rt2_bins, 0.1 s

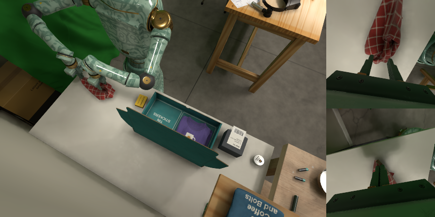R 441 -159 829, -1 5 -100, -100 1 1, 2. L 448 24 876, 0 -1 -100, -100 0 0, 40. Base. Camera 792 599 1864, -36 -17 -92, -46 89 2

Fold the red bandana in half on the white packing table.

0 128 128 128 128 128 128 255 127 136 125 128 127 128 156 128 128 128
